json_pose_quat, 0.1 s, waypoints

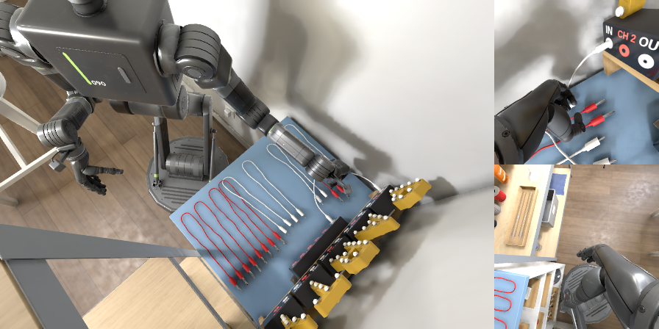R 263 -88 122, 4 69 -72, 53 -62 -58, 96, tips 15 -12 123, 21 106 124, 4 106 125, -13 107 122, -28 104 102. L 136 726 31, 21 20 -96, 70 -72 0, 8, tips 17 -31 106, 18 -64 108, 6 -43 74, -10 -40 66, -22 -39 60. Base. Camera 449 380 940, -35 -1 -94, -11 99 3
{"right": {"position": [0.263, -0.088, 0.122], "rotation": [0.356, -0.893, -0.249, -0.120], "gripper": 0.096, "thumb": [0.015, -0.012, 0.123], "index": [0.021, 0.106, 0.124], "middle": [0.004, 0.106, 0.125], "ring": [-0.013, 0.107, 0.122], "little": [-0.028, 0.104, 0.102]}, "left": {"position": [0.136, 0.726, 0.031], "rotation": [0.055, -0.916, -0.372, -0.139], "gripper": 0.008, "thumb": [0.017, -0.031, 0.106], "index": [0.018, -0.064, 0.108], "middle": [0.006, -0.043, 0.074], "ring": [-0.010, -0.040, 0.066], "little": [-0.022, -0.039, 0.060]}, "base": [0.000, 0.000, 0.000]}

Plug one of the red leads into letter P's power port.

{"right": {"position": [0.264, -0.087, 0.122]}, "left": {"position": [0.141, 0.732, 0.004], "rotation": [0.056, -0.916, -0.371, -0.140], "gripper": 0.010, "thumb": [0.017, -0.029, 0.107], "index": [0.018, -0.065, 0.108], "middle": [0.006, -0.044, 0.075], "little": [-0.021, -0.039, 0.060]}}
